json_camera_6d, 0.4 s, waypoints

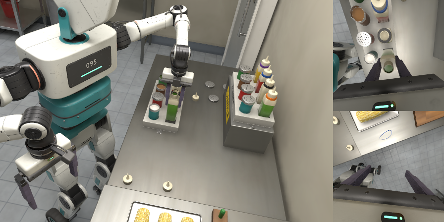R -324 220 796, -11 75 66, -59 48 -64, 128. L 32 -36 1258, -11 75 65, 98 19 -5, 47. Base. Camera 1780, 11 -75 -66
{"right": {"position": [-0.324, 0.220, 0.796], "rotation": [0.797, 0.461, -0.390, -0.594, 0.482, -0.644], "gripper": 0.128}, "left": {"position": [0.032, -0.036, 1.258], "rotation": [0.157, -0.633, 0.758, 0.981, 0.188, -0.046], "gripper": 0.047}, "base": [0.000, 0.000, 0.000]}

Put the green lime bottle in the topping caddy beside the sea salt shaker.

{"right": {"position": [-0.324, 0.220, 0.796], "rotation": [0.797, 0.461, -0.390, -0.594, 0.482, -0.644], "gripper": 0.128}, "left": {"position": [0.029, -0.019, 1.272], "rotation": [0.159, -0.635, 0.756, 0.981, 0.191, -0.046], "gripper": 0.037}, "base": [0.000, 0.000, 0.001]}
